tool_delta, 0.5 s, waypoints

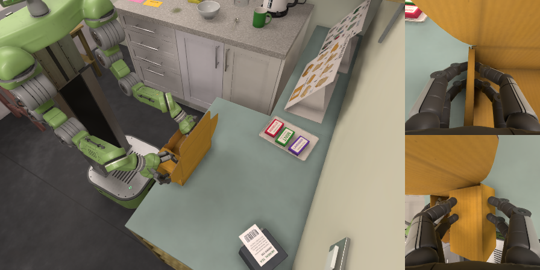R -158 891 480, 66 72 23, -42 60 -68, 56, tips 19 -36 146, 18 36 147, -18 36 146, -18 -37 147. L -25 944 654, 65 66 -38, -52 2 -85, 2, tips 18 7 146, 18 -11 146, -18 -11 146, -18 8 145. Base. Camera 976, -3 81 59, 100 4 0

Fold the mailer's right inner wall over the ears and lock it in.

R499516523493516497501t500500500i500500500m500499501r500501500 L497500503499503500498t500468479i500546463m500545464r500458466 B500500500
